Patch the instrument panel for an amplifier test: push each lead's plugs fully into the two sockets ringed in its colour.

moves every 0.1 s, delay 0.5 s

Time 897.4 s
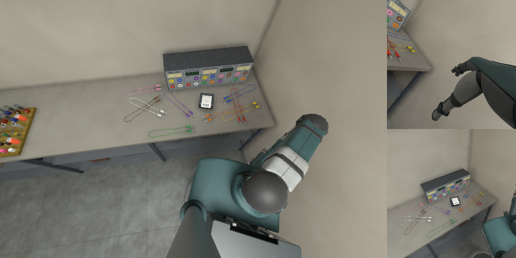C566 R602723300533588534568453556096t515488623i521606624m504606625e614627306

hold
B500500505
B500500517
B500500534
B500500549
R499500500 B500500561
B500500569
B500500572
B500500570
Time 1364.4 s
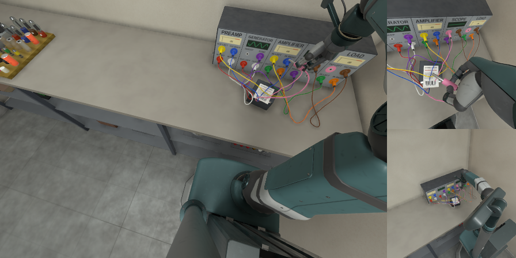C566 R595597345450586497582549531002t518535606i518558608m506545563e556529257

R507502494499502501500
R501500499
hold
hold
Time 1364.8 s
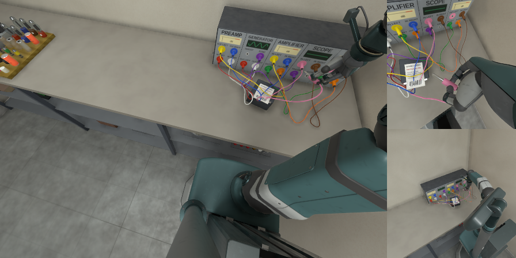C566 R607602335446584500583553515002t518535606i518558608m506545563e558529258

R507505497501502499500
R518513492502505498500
R526519489502507498500
R528521488502507497500
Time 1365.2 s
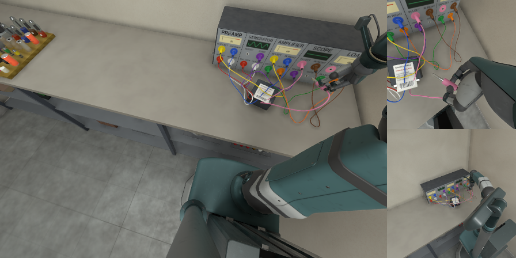C566 R612604331444583501583555509002t518535606i518558608m506545563e560529258

R528521488502507497500
R529520487502507497500
R530519488502508497500
R530518489502507497500
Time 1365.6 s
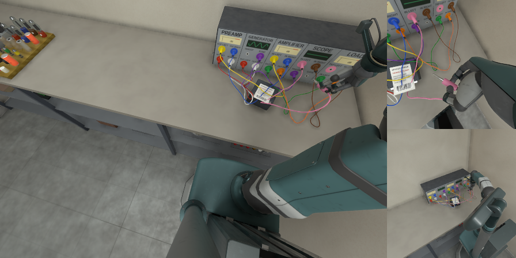C566 R615606330446584504584554507002t518535606i518558608m506545563e561529258

R531517489502507497500
R532516490502506496500
R533514491502506496500
R534513492502506497500
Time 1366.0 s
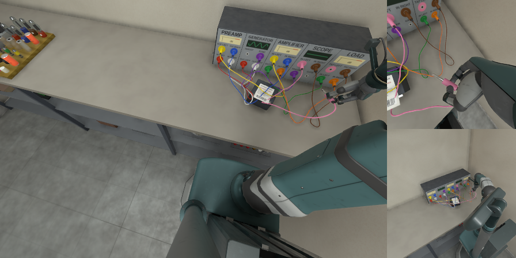C566 R627615326449585512586551500002t518535606i518558608m506545563e565530260

R534512492502506497500
R534511493502505496500i503485490
R526508494502504497500
R512504496
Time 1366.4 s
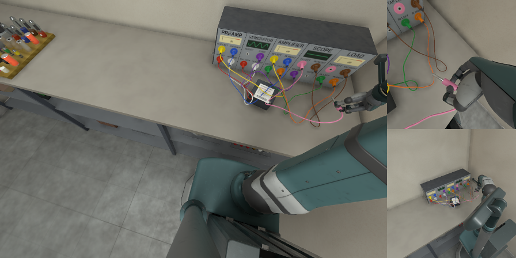C566 R640622322454587520587548492002t518535606i518558608m506545563e571531263

hold
hold
hold
hold
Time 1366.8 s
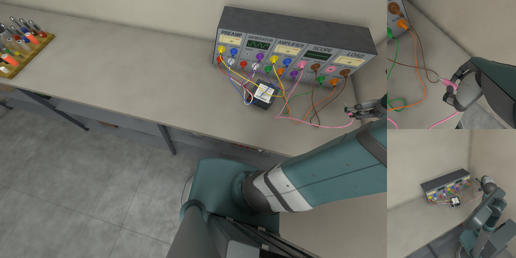C566 R654627319460588526589544486002t518535606i519558608m506545563e579534265

R505501519501501500500
R510503539502503501500
R513506549502504502500
R513505548503504502500
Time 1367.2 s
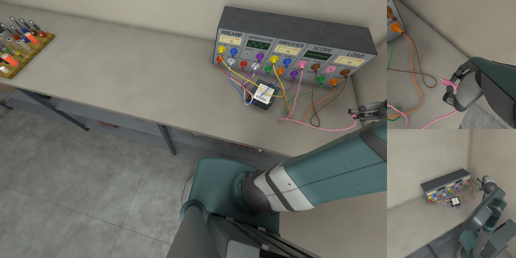C566 R658628319461588527589543485002t518535606i519558608m506545563e581535265

R511504547503505501500
R511505548503505501500
R511506548503505501500
R511507548503505501500
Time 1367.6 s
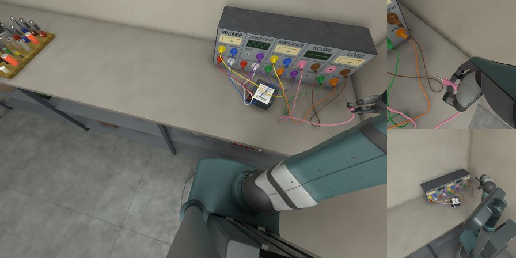C566 R661630331461587530588545483002t518535606i519558608m506545563e586539272

R511508548502504501500
R511511546502503501500
R509515542501500500500
R508517535501498500500
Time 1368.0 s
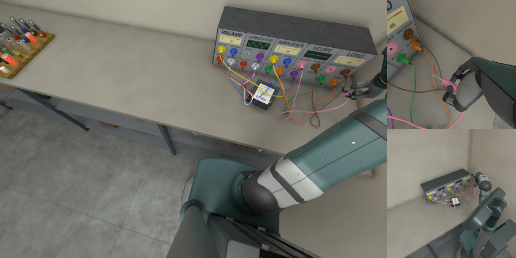C566 R666631349461585535586548480002t518535606i519558608m506545563e593545280

R506518526
R504517516501499499500
R501511508
hold
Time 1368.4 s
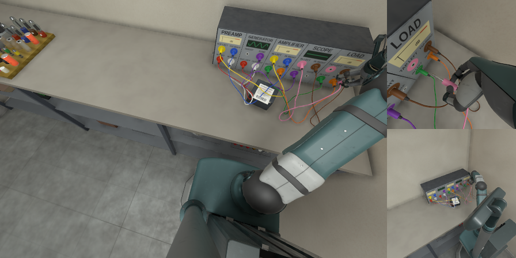C566 R670635369461583539583550477002t518535606i519558608m506545563e600558292

hold
hold
R501500503502504500500
R501501506503507500500
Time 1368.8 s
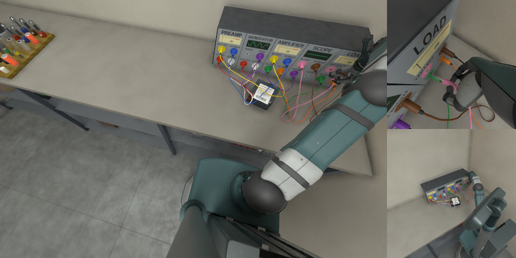C566 R673643378460583539584550479002t518535606i519558608m506545563e605570300

R501501507502506500500
R502501506
R502500505500500500500
R501500505
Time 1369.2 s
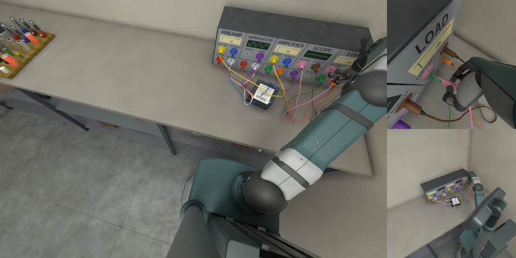C566 R673643379461583540584550478002t518535606i519558608m506545563e605570300

R501500503500500500500
hold
hold
R500499500
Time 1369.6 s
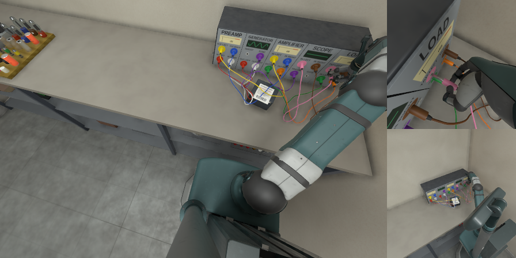C566 R673643382463582544583551475002t518535606i519558608m506545563e605572301

Rt502516492i503483488
R501500503t502517491i503482487
R502500505t503519489i504480486
R502501506
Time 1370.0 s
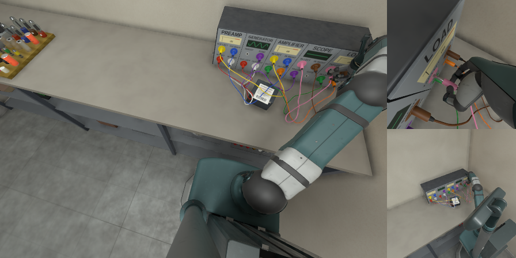C566 R674643383463582544583551475002t518535606i519558608m506545563e605573302

R501501506
R502500507
R502500508
hold
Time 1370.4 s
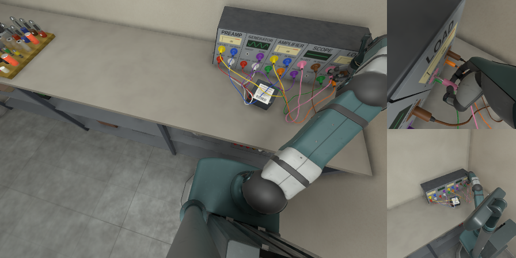C566 R674643384463582544583551475002t518535606i519558608m506545563e605574302

hold
hold
hold
R500501501t501510495i502489494
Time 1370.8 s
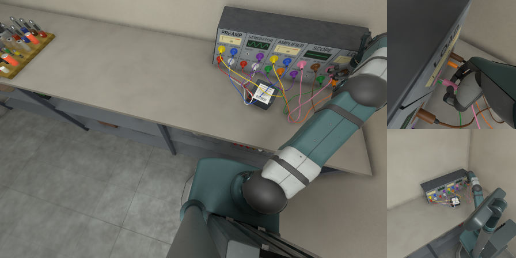C566 R675643386463582544583551475002t517535606i518558608m506545563e606577304

R500501499t499500500i500499500
Rt500498500i500502500
R499501499t500497500i500503500
R498501494499502502500
R497500489499504503500
R497499486499505503500t500499500
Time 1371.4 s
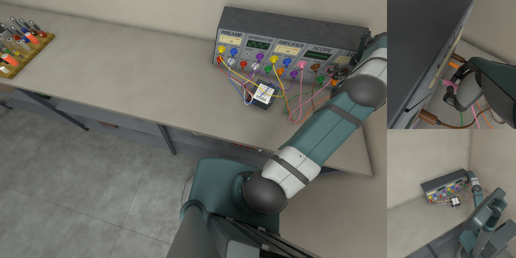C566 R675643387463582544582551475002t517535606i518558608m506545563e607578305

R498498487499505503500
R499499492t500501500i499501500m500499505
Rt500501501m500500506
R500500500500500500500i500501500m500500506
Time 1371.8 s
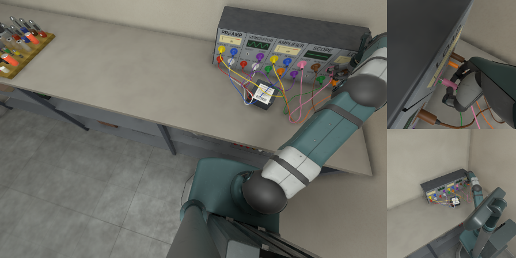C566 R674643385463582544582551474006t517532606i518561608m506545563e606577304

R500500500i500501500m500500506
Rt501500500m500500502
Rt501505500i501495500m500500505
Rm500500503
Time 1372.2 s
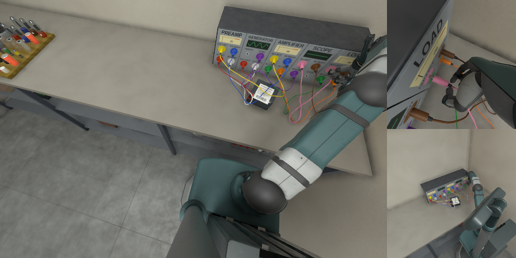C566 R673643381463581545578554468007t517531606i518561608m506544564e606573302

Rt500504500i500495500
Ri500495500
Ri500495500
Rt500496500i501495500
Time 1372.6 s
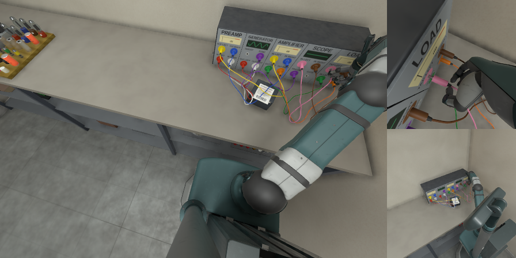C566 R673643380463581545578554468007t517532607i518563608m506544571e606573301

Rt500499499i500498499
Rt500505497i501495496m500500498
Rt501511494i502491493m500500497
Rt501511494i502490493m500500497
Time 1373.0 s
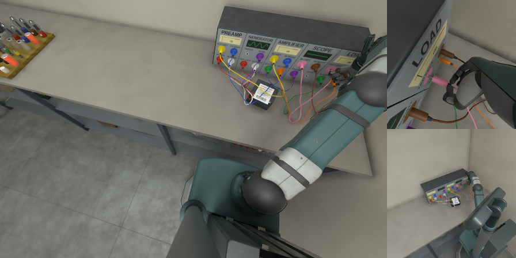C566 R673643380463581545578554468000t518536607i518557608m506544574e606573301

Rt501512494i502489494m500500497
R501500503t501511494i502490494m500500497
R502500506t501508496i501493496m500500497
R502501509t502509495i501491495m500500497
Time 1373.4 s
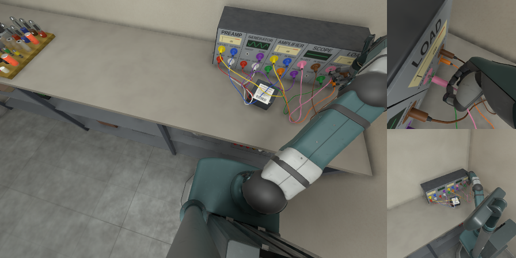C566 R673643380463581545578554468000t518536606i519553607m506544573e606573301

R502501510t503510495i502490495m500500497
R502501511t503512494i501489494m500500497
R502500512t503513493i501488493m500500497
R503501512t504514493
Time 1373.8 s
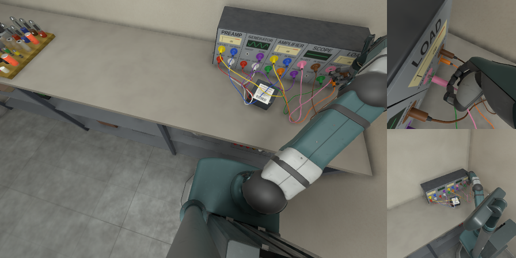C566 R674643381463581545578554468000t517536606i520553607m506544570e606573302

R502501512500499500500m500501498
hold
R502502511
hold
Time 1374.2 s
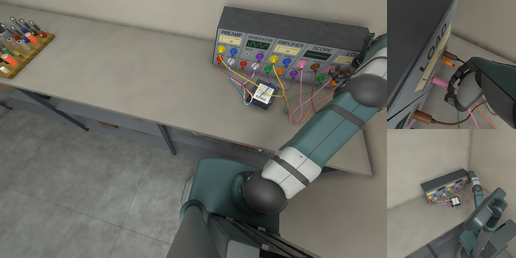C566 R674643383463581545578554468000t515536606i519553608m506544566e607577304

R501502511
hold
R502502511
hold
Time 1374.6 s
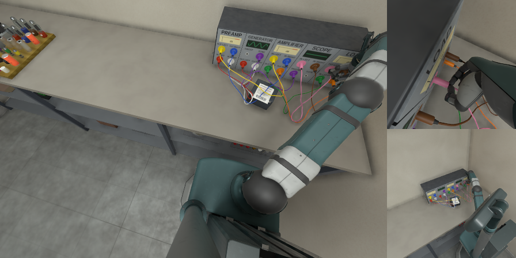C566 R675642385462581545578554468000t515537606i519553608m506545563e608581306

hold
R501502508500500500500t504513493
R500502504t504508495i502493495m500500502
R500502502t503499499i500504499m500499507
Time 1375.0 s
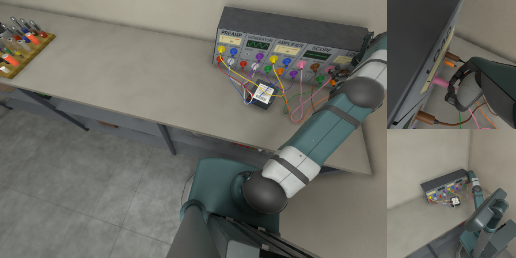C566 R675642385462581545578554468000t515537606i519554608m506545563e608580306

R499502501t502492501i498512500m500499506
R500501500500500500500t502489502i498513500m500499508
R501499497t501488503i498511501m500500503
R503493491500501500500t501494500i500504500m500500502
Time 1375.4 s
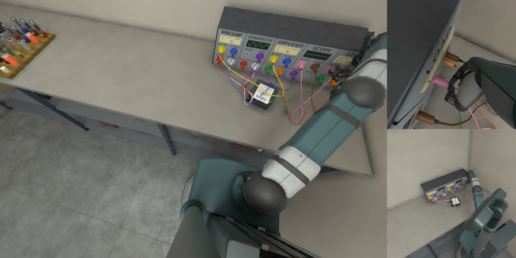C566 R675642385463581546578554468000t515537606i519553608m506545563e608580305

R505489488500502500500t500499499m500500503
R504491492t500502499i500499500
Rm500500502
hold
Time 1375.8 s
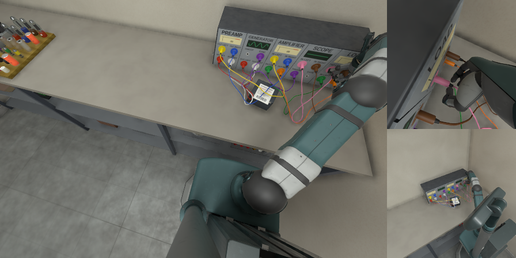C566 R675643383463581546578554468012t517528607i517566607m506543572e607577303

R499500501
hold
hold
R499493500t499489501i499511500
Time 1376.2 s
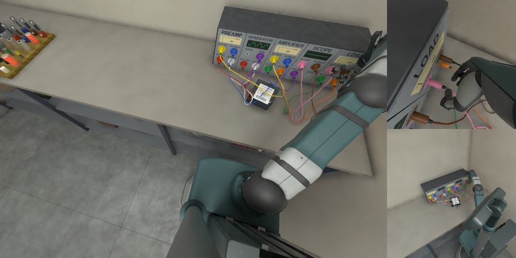C566 R676639380464581546577554466013t518527606i518567607m506543574e607574302

R499485499t498489501
R499479496
R498477492500501500500t499497499
R495476483500502500500
R492476474500502500500
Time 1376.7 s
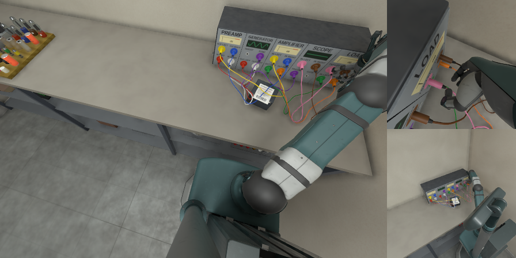C566 R676639380464581546577554466013t518527606i517567607m506543574e607574302

R490476465500503500500
R489476460500504500500
R488477458499504501500
R489479458499504501500
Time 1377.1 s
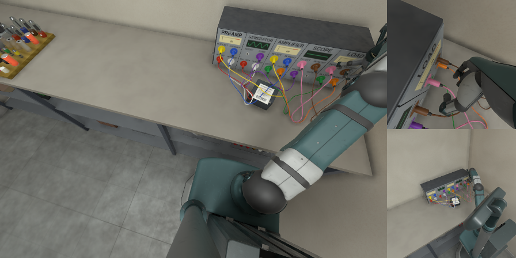C566 R675631378464581547577554466028t516517607i516577607m506543574e605571300

R491483464500504500500
R493486471500503500500
R496492483
hold
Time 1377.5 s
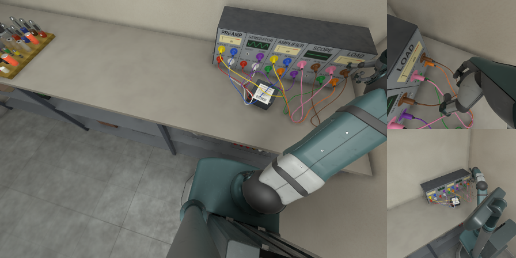C566 R670619361467581549575554461028t516517606i516577607m506543574e596551287

hold
hold
hold
hold
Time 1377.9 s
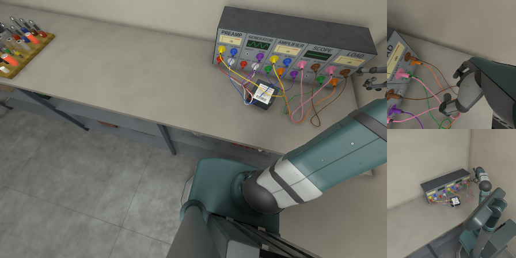C566 R667613349469581550573554458028t516517606i516577607m506543574e590543279

hold
hold
hold
hold
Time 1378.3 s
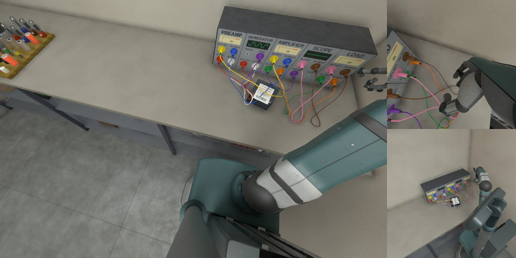C566 R667614349469581550573554458028t516517606i516577607m506543574e590543279

hold
hold
hold
hold
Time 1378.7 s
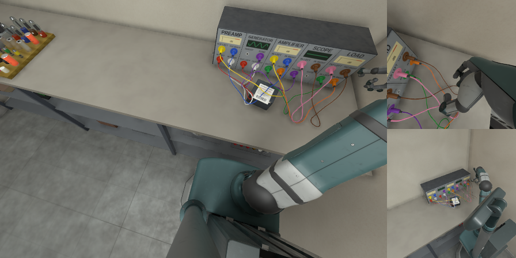C566 R667614349469581550573554458028t516517606i516577607m506543574e590543279

hold
hold
hold
hold
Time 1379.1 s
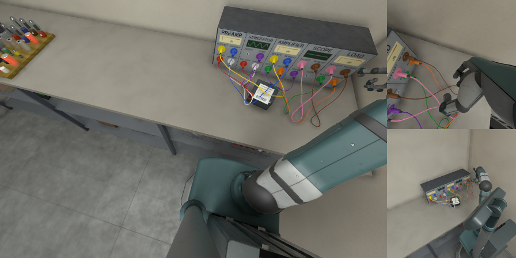C566 R667614349469581550573554458028t516517606i516577607m506543574e590543279

done
